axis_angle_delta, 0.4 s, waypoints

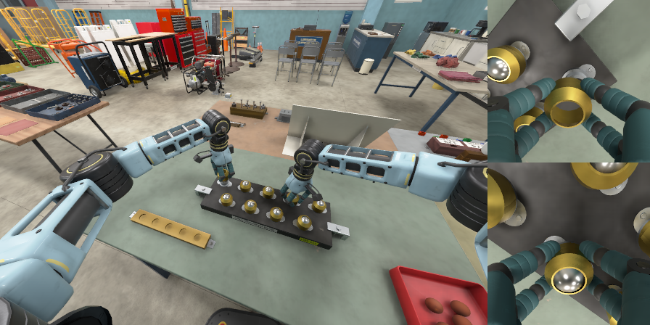R 503 -125 903, 1 0 -100, -54 84 0, 17, tips 19 -15 129, 19 18 130, -19 21 130, -19 -21 130. L 547 151 951, -1 -1 -100, 80 59 -1, 22, tips 19 18 130, 19 -20 130, -19 -20 131, -19 19 130. Base. Camera 130 11 1421, 72 10 -69, 14 -99 0

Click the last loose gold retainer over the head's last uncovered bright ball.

right position: 0.1 0.0 0.0; rotation: -0.40 0.91 0.09 0.6; gripper: 0.1; thumb: -0.1 1.7 -0.7; index: 0.0 -2.9 -1.5; middle: 0.0 -3.1 -1.5; ring: 0.0 3.1 -1.5
left position: 1.1 0.3 -4.3; rotation: 0.48 -0.87 0.08 0.6; gripper: 0.7; thumb: -0.1 -2.0 -0.9; index: 0.0 3.2 -1.6; middle: 0.0 3.2 -1.6; ring: 0.0 -3.1 -1.6
base: 0.0 0.0 0.0
